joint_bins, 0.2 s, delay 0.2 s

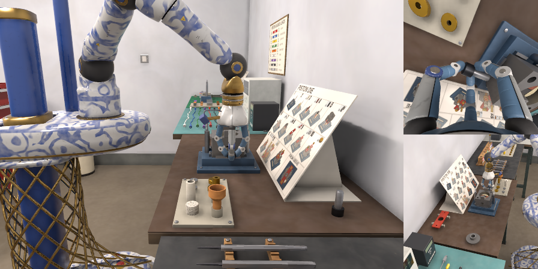R joints 70 52 47 100 -44 49 -74, 449 -270 78, 2 6 -100, 33 94 6, 21, tips 0 -21 147, 15 8 146, -15 8 146. Torso joints 571. Base. Camera 179 -1050 337, 22 95 -24, 97 -23 -1

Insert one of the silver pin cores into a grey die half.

127 128 128 129 128 127 129 10 128 128 128 128 128 128 127 128 128 128 128 128 128
